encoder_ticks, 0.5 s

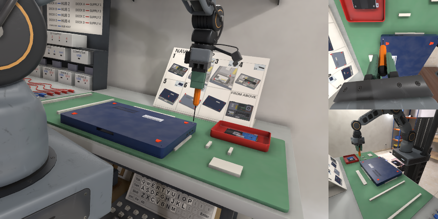R joints -1 37 82 0 61 -110, 589 6 163, 0 0 -100, -93 -36 0, 18. Torso joints 540. Base. Camera -9 -317 257, 78 57 -27, 61 -78 12
2041,2467,2984,2048,2739,794,18,540,0,0,2048

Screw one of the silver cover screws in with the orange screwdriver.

2046,2462,2997,2051,2733,140,8,540,0,0,2048
